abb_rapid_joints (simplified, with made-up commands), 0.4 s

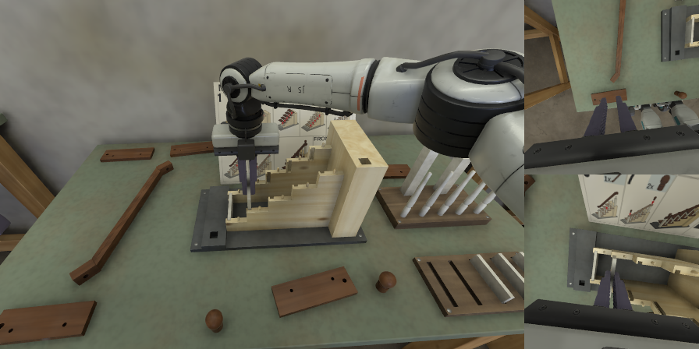R joints 100 2 -107 58 -73 81 54, 554 -8 832, 1 0 -100, -2 -100 0, 7. L joints 101 74 -79 109 -80 109 37, 389 379 953, 0 0 -100, 0 -100 0, 22. Torso joints 261. Base. Head -5 42. Camera 153 -7 1236, 74 -6 -67, -8 -100 0
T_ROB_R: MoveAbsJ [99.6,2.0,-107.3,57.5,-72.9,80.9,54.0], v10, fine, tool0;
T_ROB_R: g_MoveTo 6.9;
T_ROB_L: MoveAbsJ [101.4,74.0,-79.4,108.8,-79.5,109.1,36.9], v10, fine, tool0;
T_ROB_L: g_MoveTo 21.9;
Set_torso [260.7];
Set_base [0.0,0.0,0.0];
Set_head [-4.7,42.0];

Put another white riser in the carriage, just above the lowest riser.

T_ROB_R: MoveAbsJ [99.2,2.1,-107.3,57.2,-72.7,81.0,53.6], v10, fine, tool0;
T_ROB_R: g_MoveTo 0.0;
